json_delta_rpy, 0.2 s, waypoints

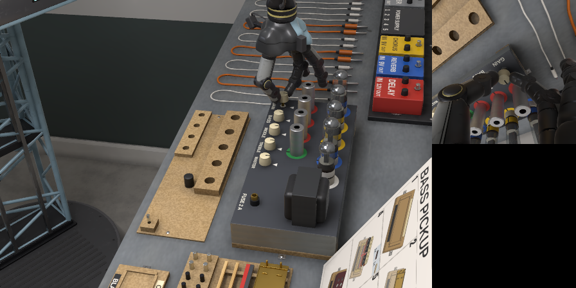R 665 415 93, 0 0 -100, 7 100 0, 16, tips 0 -20 175, 30 99 175, 0 19 178, -30 95 176. Camera 1507 -495 867, -62 52 -59, 68 73 -7

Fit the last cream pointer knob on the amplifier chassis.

{"arm": {"position": {"x": 0.1, "y": 0.3, "z": -4.3}, "rotation": {"roll": 0.0, "pitch": 0.0, "yaw": -0.4}, "grip": 0.01, "thumb": {"thumb_x": 0.0, "thumb_y": 6.6, "thumb_z": -2.5}, "index": {"index_x": 0.0, "index_y": -0.2, "index_z": 0.1}, "middle": {"middle_x": 0.0, "middle_y": -10.4, "middle_z": -3.7}, "ring": {"ring_x": 0.0, "ring_y": 0.8, "ring_z": -0.1}}}
